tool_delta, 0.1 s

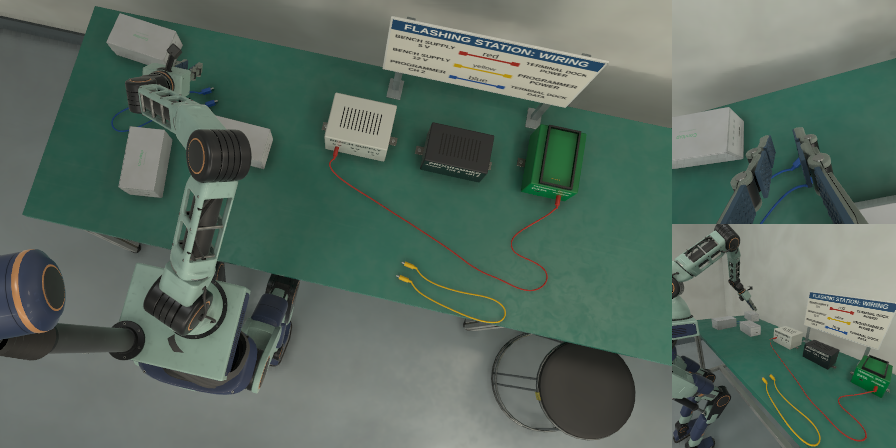R -378 1400 704, 15 77 62, 97 0 -23, 27. Base. Camera 2317, 0 98 20, 100 0 0

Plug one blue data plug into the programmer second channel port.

R500500500500500500500 B504510500
